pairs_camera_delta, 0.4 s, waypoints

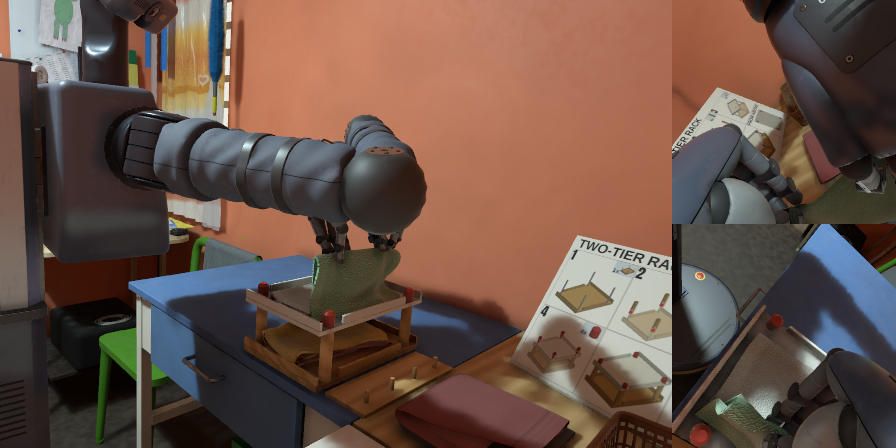R -6 59 871, 14 99 -3, -70 12 71, 0, tips 16 30 124, 21 46 124, 4 45 125, -13 47 122, -28 49 110. L 93 41 944, 13 99 -3, -70 11 71, 0, tips 15 -33 124, 21 -48 125, 3 -45 124, -12 -47 122, -28 -49 109. Base. Camera 432, 7 -98 -18

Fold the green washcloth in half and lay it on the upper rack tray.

R: position x=-18 y=+7 z=+19 rotation rx=-1.6 ry=+0.2 rz=-2.0 grip=-1 thumb thumb_x=+5 thumb_y=+42 thumb_z=-21 index index_x=-4 index_y=-21 index_z=-12 middle middle_x=+1 middle_y=-10 middle_z=-6 ring ring_x=+0 ring_y=+0 ring_z=+0 little little_x=+0 little_y=+1 little_z=+0 | L: position x=-20 y=+5 z=+20 rotation rx=-1.6 ry=+0.1 rz=-1.6 thumb thumb_x=+6 thumb_y=-41 thumb_z=-21 index index_x=-3 index_y=+23 index_z=-12 middle middle_x=+2 middle_y=+9 middle_z=-6 ring ring_x=+0 ring_y=+0 ring_z=+0 little little_x=+0 little_y=-1 little_z=+0 | base forward=+0 left=+0 turn_left=+0.0
